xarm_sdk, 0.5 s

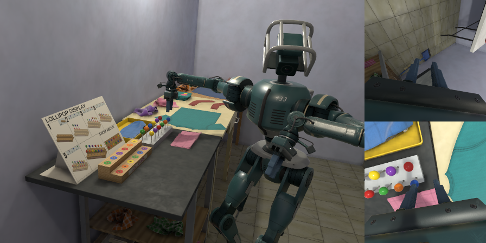R 128 -655 141, 1 -4 -100, -87 -49 1, 40. L 409 217 181, 57 0 -82, 82 1 57, 28. Base. Camera 1264 635 659, -66 -68 -33, -73 68 7
right.set_servo_cartesian([128.5, -655.1, 141.4, 179.5, -2.0, -60.7])
right.set_gripper_position(307)
left.set_servo_cartesian([409.4, 216.7, 181.3, 145.1, 0.3, 90.3])
left.set_gripper_position(218)
base.move(0.0, 0.0, 0.0)

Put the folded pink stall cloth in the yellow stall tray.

right.set_servo_cartesian([74.7, -584.2, 115.9, 180.6, 0.0, -60.8])
left.set_servo_cartesian([409.4, 216.7, 181.7, 145.1, 0.3, 90.3])
base.move(0.1, 0.0, 0.0)
